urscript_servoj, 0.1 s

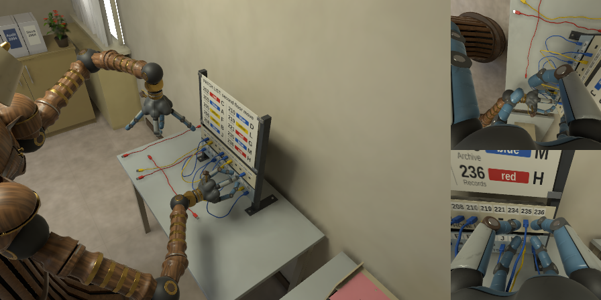R joints 38 55 -102 102 142 60 44, 853 -15 986, 99 15 -1, 11 -75 -65, 36, tips 0 -28 179, 27 0 179, 0 28 179, -28 0 179. L joints 52 104 -76 114 109 -97 -50, 590 203 1198, -1 0 -100, 42 91 0, 20, tips 0 20 162, 144 0 159, 0 -20 162, -146 0 157. Torso joints 322. Base. Camera 374 -920 2049, 33 68 -65, 91 -42 2
servoj([0.6573, 0.9626, -1.7825, 1.7800, 2.4813, 1.0554, 0.7609]) # right
rq_move(208) # right
set_thumb([0.000, -0.028, 0.179]) # right
set_index([0.027, 0.000, 0.179]) # right
set_middle([0.000, 0.028, 0.179]) # right
set_ring([-0.028, 0.000, 0.179]) # right
servoj([0.9076, 1.8193, -1.3181, 1.9902, 1.9047, -1.6918, -0.8715]) # left
rq_move(229) # left
set_thumb([0.000, 0.020, 0.162]) # left
set_index([0.144, 0.000, 0.159]) # left
set_middle([0.000, -0.020, 0.162]) # left
set_ring([-0.146, 0.000, 0.157]) # left
set_torso([0.322])
set_base([0.000, 0.000, 0.0000])

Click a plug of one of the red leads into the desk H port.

servoj([0.7155, 0.9639, -1.8193, 1.8961, 2.4909, 1.1127, 0.7141]) # right
rq_move(207) # right
set_index([0.028, 0.000, 0.179]) # right
servoj([0.9073, 1.8201, -1.3176, 1.9892, 1.9053, -1.6926, -0.8719]) # left
set_index([0.147, 0.000, 0.156]) # left
set_base([0.000, 0.000, 0.0004])
